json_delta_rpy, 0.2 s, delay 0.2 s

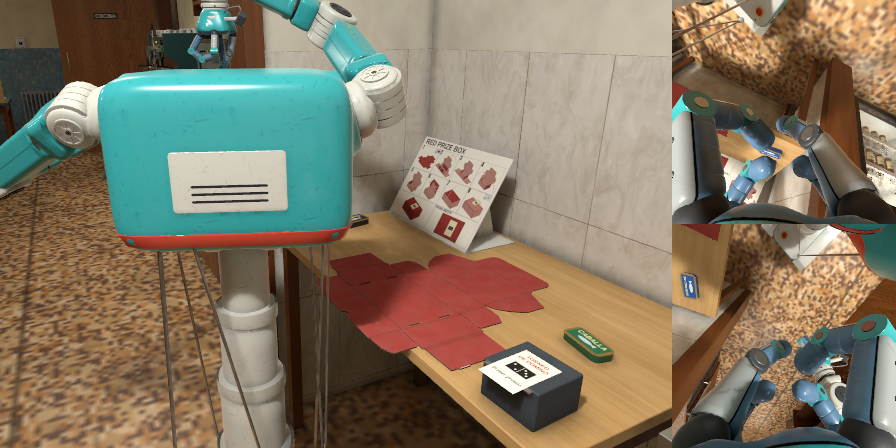R 288 57 532, 0 0 -100, 0 100 0, 6, tips 0 0 123, 20 0 91, 0 19 91, -20 0 91. L 367 247 210, -1 -37 -93, -1 93 -37, 6, tips 0 0 124, 19 0 91, 0 -20 91, -19 0 91. Base. Camera -989 -112 607, 94 -7 -34, -8 -100 -1

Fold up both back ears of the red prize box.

{"right": {"position": {"x": -0.7, "y": 0.0, "z": 0.2}, "grip": 0.05}, "left": {"position": {"x": -0.8, "y": -0.1, "z": 0.3}}, "base": {"forward": -0.6, "left": 2.2, "turn_left": -2.6}}
